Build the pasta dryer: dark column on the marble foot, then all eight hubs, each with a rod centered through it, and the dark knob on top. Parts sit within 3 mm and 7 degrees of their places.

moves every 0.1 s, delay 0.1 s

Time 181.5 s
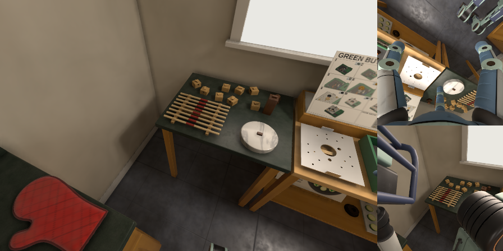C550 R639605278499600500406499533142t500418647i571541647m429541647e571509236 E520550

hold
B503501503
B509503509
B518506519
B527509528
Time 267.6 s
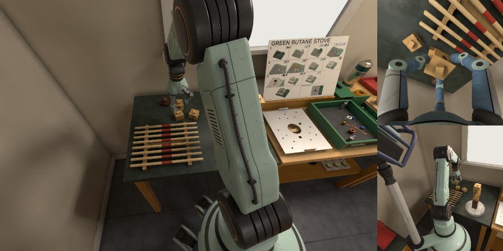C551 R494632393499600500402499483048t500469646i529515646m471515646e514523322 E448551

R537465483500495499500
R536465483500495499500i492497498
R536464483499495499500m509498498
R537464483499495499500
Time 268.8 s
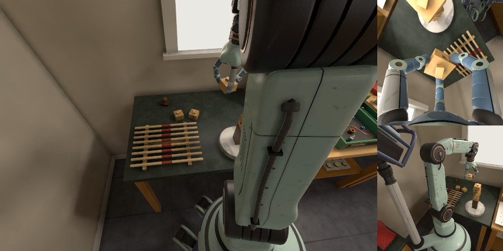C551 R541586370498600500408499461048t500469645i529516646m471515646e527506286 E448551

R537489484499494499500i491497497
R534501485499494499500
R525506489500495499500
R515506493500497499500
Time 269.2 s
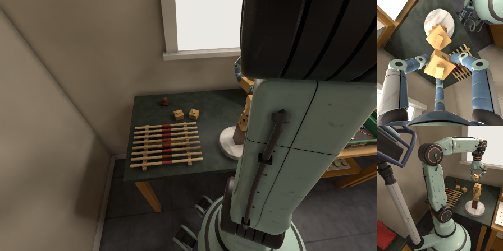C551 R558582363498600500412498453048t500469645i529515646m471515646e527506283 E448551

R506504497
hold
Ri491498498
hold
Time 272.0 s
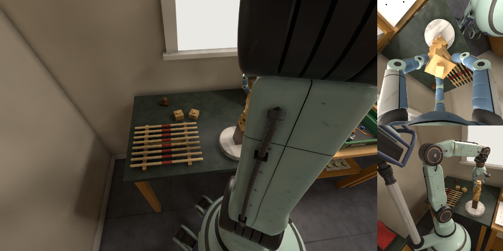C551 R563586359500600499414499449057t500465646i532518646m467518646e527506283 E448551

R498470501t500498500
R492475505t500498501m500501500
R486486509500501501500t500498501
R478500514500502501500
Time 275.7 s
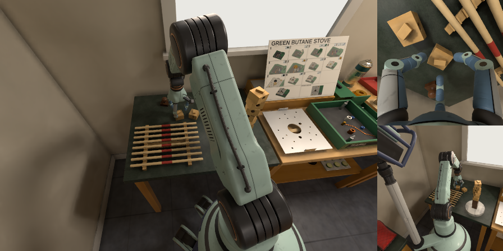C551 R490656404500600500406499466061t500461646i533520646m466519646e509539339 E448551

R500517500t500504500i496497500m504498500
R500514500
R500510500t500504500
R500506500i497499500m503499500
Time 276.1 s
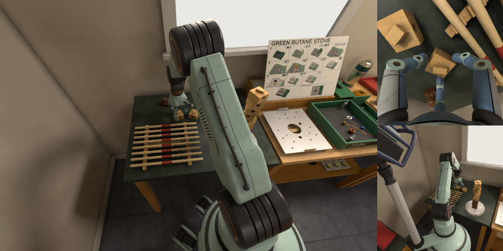C551 R490663404500600500406499466054t500465646i531517646m469517646e508543341 E448551

R500502500t500505499i493497498m507496498
Rt500506499i492496498m508496498
Rt500504499i494497498m506497498
Rt500504499i492496498m508497498
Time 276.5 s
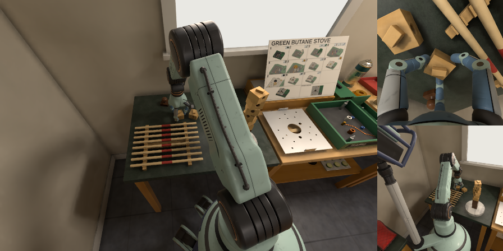C551 R490664404500600500406499466048t500470646i529516646m471515646e508543342 E448551

Rt500503499
hold
Ri491497498m508497498
Ri491498498
hold
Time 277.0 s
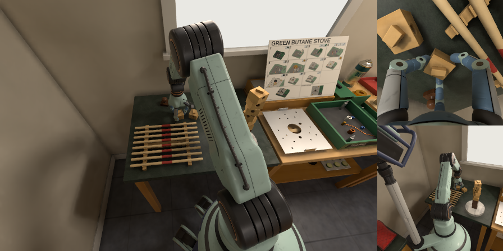C551 R490663404500600500406499466047t500471645i529515646m471515646e508543342 E448551

R500499500m509498498
R501493499
R504485498500501500500
R511474494500504500500t500501500
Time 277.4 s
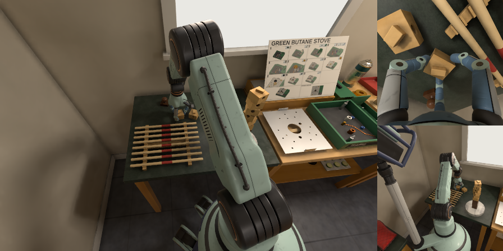C551 R491661404500600500406499467047t500471645i529515646m471515646e509541340 E448551

R519466489499507500500
R525460486499510500500
R527458485500511500500
R528457484500511500500
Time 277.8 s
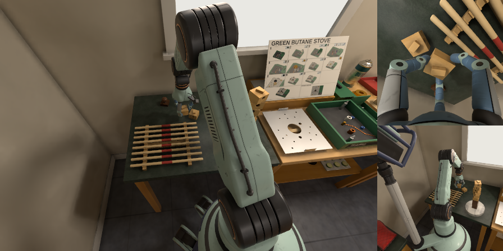C551 R498649400499600500403499476047t500470645i529515646m471515646e513532334 E448551

R528457484499511499500
R528456484499511499500i491499498m509499498
R527457484499511500500
R528457484499511500500
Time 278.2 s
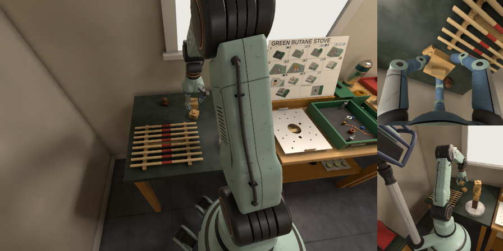C551 R510630393499600500400499492047t500471645i529515646m471515646e520520321 E448551

R528457484499511499500
R528457485499511499500
R528457484499511500500
R528457484499511500500
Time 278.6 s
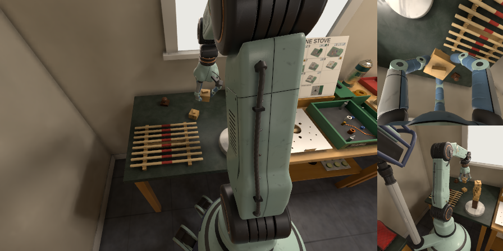C551 R524608385499600500401499511047t500471645i529515646m471515646e526511304 E448551

R528457485499511500500
R528457485499511499500
R528457484499511499500i490498498m510498498
R529459484500511499500
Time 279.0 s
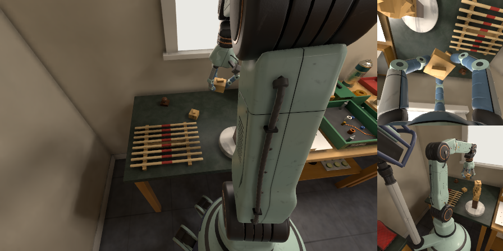C551 R534592379499600500403499525047t500471645i529515646m471515646e527508295 E448551

R532460483500512500500
R536468480499514500500
R539478478499515499500
R538492479499515499500m510499497
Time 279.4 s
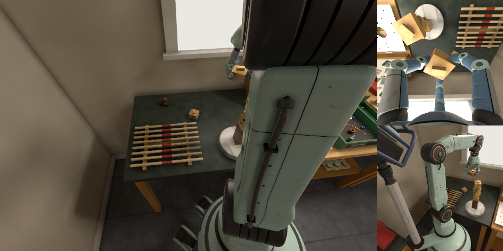C551 R548575371499600500410499543047t500471645i529515646m471515646e528506287 E448551

R535501481499514499500
R525505486499510500500
R516505492499506500500i490499497m509499498
R507503497500503499500
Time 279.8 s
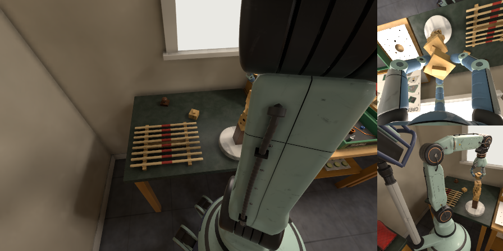C551 R562574363499600500420499560047t500471645i529515646m471515646e527506284 E448551

R502501499
hold
hold
Rm510499497
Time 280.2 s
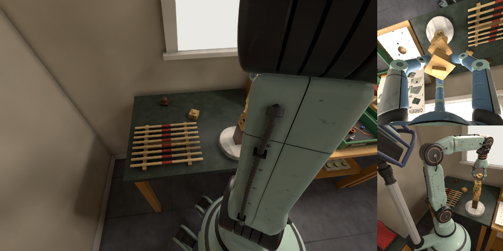C551 R564575362499600500421500562047t500471645i528516646m471515646e527506284 E448551

hold
Rt500499500
Rt500499500
hold
Rt500502499i492496498m508497498
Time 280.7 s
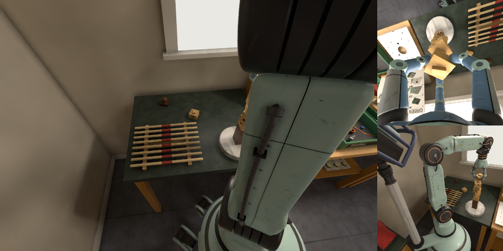C551 R564575362499600500421500562047t500470645i529516646m471515646e527506284 E448551

hold
hold
R498503496499499498500i492498498
R496507492498498497500
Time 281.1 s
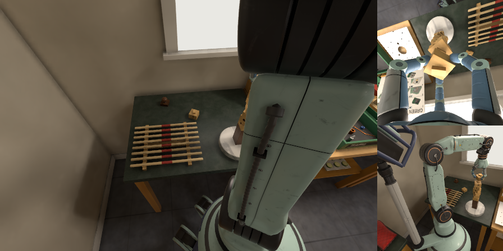C551 R564576362501600499421501561047t500471645i529514646m471515646e527506284 E448551

R497509493498499497500
R498511496
R499512499
R500510500
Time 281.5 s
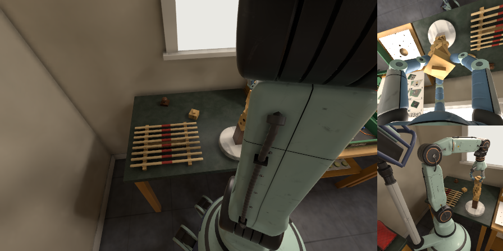C551 R563580359503600497420504560047t500471645i529515646m471515646e526506282 E448551

R500505500
R500502500
hold
Ri491499498
Rt500501500i493499499m506498499
Ri498500500m502499500
Rt500499500i501500500m499501500
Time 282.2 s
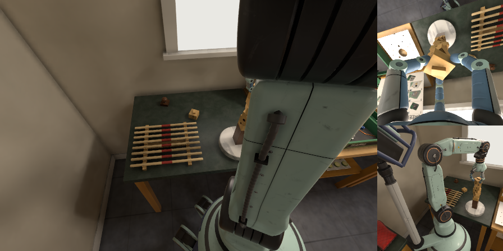C551 R563582360503600498420504560049t500470645i530515646m470515646e526506283 E448551

Rt500498500i502501500m499501500
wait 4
R500492500t500496500i503502500m497502500
R500484500
R499475500
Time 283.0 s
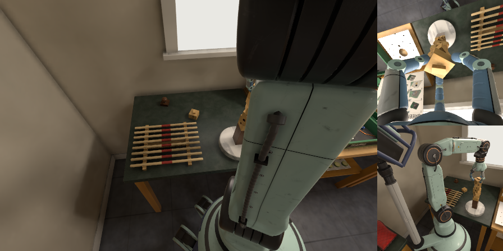C551 R563580360503600497420504560054t500467645i532516647m468516646e526506282 E448551

R498470501t500498501i501501500m499501500
R493476506499499500500t500497501i500502500m500502500
R487485512t500497501m500502500
R477493522500498500500
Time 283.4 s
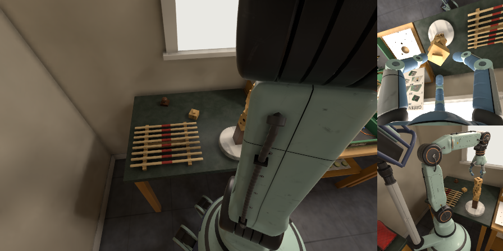C551 R561569361504600497420505560059t500463646i533518647m467518646e526506282 E448551

R468500529
R465509532500498501500t500499500
R466518531501497501500
R471531526501496501500
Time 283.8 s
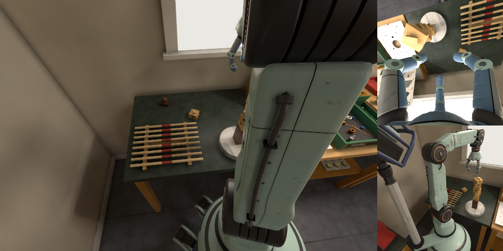C551 R547570374504600497418505557061t500462646i533519647m467519646e528507289 E448551

R476540522501496502500
R480545519501497502500
R482547517501497501500
R482549516501496501500
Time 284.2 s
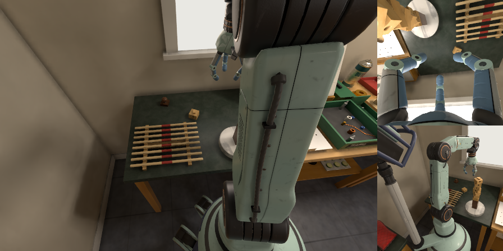C551 R537587383503600497415504553061t500461646i533519647m467519646e528509298 E448551

R481549516501496501500
R482549517501497501500
R482549517501497501500
R482548516501496501500
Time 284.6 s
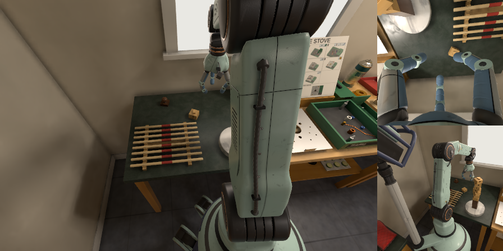C551 R528611391502600498412503548061t500461646i533519647m467519646e526515313 E448551

R482547516501496501500
R482548516501496501500
R482549516501497501500
R482548516501497501500
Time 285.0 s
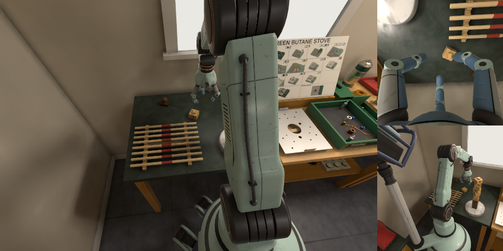C551 R521629397501600498410502543061t500461646i533519647m467519646e524521323 E448551

R483547516501496501500
R485543515501497501500
R487536513501498501500
R490526509501498501500
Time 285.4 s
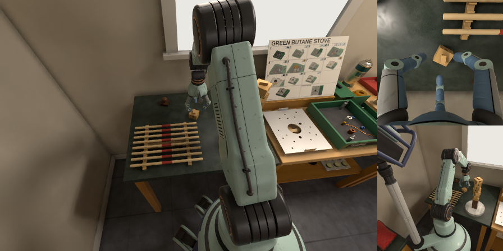C551 R513649404500600498408501539061t500461646i533519647m467519646e520532335 E448551

R494516505
R498507502
hold
R500500500
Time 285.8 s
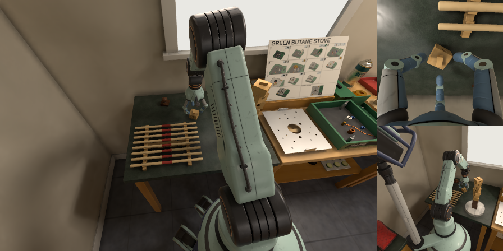C551 R511655406500600499407500538061t500461646i533519647m467519646e518537340 E448551

hold
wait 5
R501505500
R501510499
R501515500
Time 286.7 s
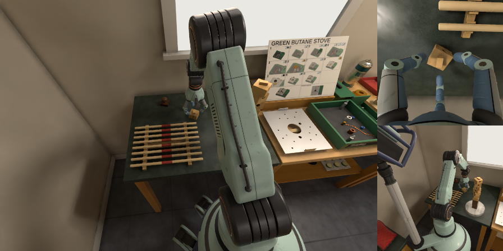C551 R511656406500600499407500538061t500461646i533519647m467519646e518537341 E448551

R500517500t500504500i496498500m504498500
R500515500
R500510500t500504500i496498500m504498500
R500505500501500500500
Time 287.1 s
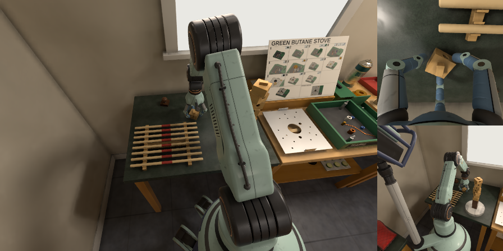C551 R511663406500600499407500538055t500464646i531518647m470518646e518540343 E448551

Rt500504499i493496498m506497498
Rt500505499i492495498m508496498
Ri493496498m507496498
Rt500504499i491496498m508496498
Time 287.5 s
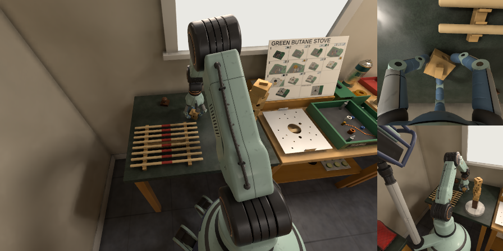C551 R511664406500600500407500538049t500468646i529515646m471516646e518541344 E448551

Ri491497498
hold
Rm509497498
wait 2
R501492499
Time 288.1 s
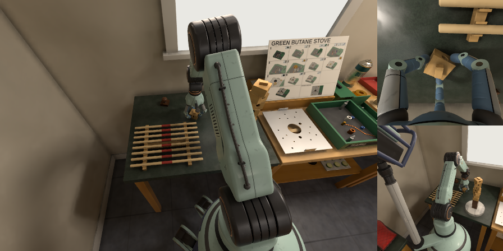C551 R511664406500600500407500538048t500468646i529515646m471515646e518541344 E448551

R503483497500502500500m509498498
R509471493500507500500
R515462488500512500500
R519456484499515500500
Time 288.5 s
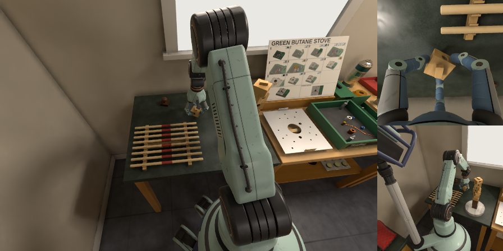C551 R515652403500600500412499547048t500469646i529515646m471516646e520533337 E448551

R520454482499517500500
R521452482500517500500
R521453482499517500500
R521453482499517500500
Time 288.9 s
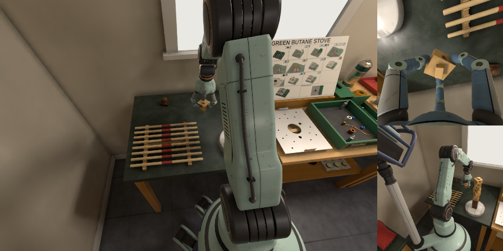C551 R523634396499600501424499565048t500469646i529515646m471516646e524523326 E448551

R521452483499517499500
R521452483499517499500
R521453482499517500500
R521453482499517500500
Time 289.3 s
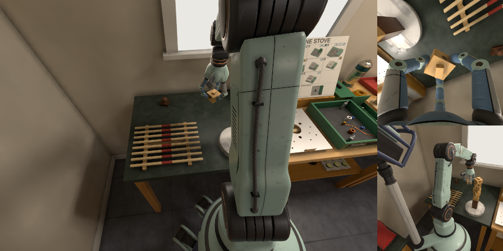C551 R532613388500600500443500582048t500469646i529515646m471516646e527514312 E448551

R521453483499517500500
R521452483499517500500
R522452483499517499500
R522452482499517499500i491498497
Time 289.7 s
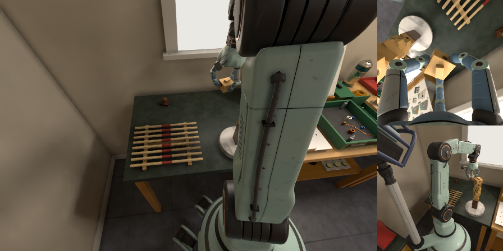C551 R541592380499600500466500594048t500469646i529515646m471516646e529509299 E448551

R521453482499517500500
R522454482500518500500
R524460481500518499500
R526470479499518499500
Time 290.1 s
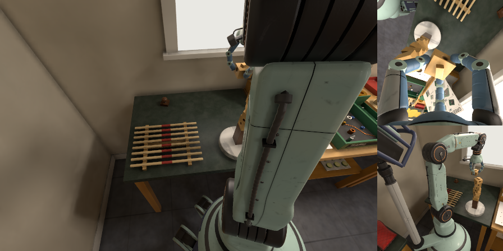C551 R551572373499600501492499600048t500469646i529515646m471516646e528507289 E448551

R527481478499518500500
R526493478499517500500
R524501480499515500500
R517505486499510499500
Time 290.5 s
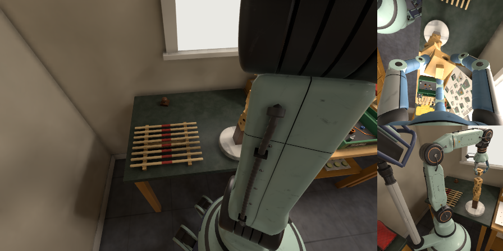C551 R564566362499600500521500598048t500469646i529515646m471516646e527506284 E448551

R510505492500506499500
R505502496
R502500498
hold
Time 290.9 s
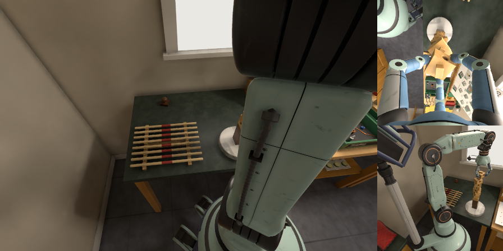C551 R566567360499600500526500596048t500469646i529515646m471516646e527506283 E448551

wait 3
Ri491498498
hold
hold
R495504500
R490508500
R492510500500500499500m510498498
